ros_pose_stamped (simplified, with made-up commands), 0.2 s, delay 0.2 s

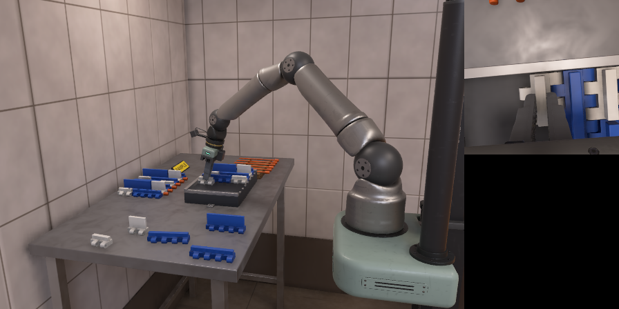R 607 -333 70, 26 -1 -97, -3 -100 0, 11. Base. Camera 149 1017 507, 25 -94 -24, -97 -25 -2
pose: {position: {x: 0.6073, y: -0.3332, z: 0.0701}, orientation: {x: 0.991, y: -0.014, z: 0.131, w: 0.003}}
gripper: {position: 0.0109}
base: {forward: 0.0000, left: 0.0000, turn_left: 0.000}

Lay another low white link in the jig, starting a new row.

pose: {position: {x: 0.6073, y: -0.3332, z: 0.0701}, orientation: {x: 0.991, y: -0.009, z: 0.131, w: 0.003}}
gripper: {position: 0.0279}
base: {forward: 0.0000, left: 0.0001, turn_left: 0.000}
